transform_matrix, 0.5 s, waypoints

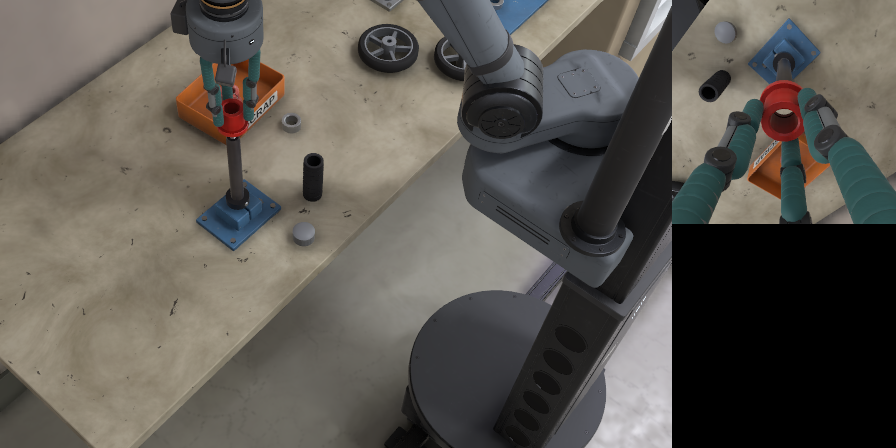R 455 344 1057, 0 0 -100, 5 100 0, 36. Base. Camera -220 959 2064, 35 -46 -82, -76 -65 4
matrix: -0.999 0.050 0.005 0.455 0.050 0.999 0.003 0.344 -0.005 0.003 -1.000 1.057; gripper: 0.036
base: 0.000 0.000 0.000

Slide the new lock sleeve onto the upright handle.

matrix: -0.999 0.049 0.001 0.456 0.049 0.999 0.003 0.345 -0.001 0.003 -1.000 0.945; gripper: 0.024
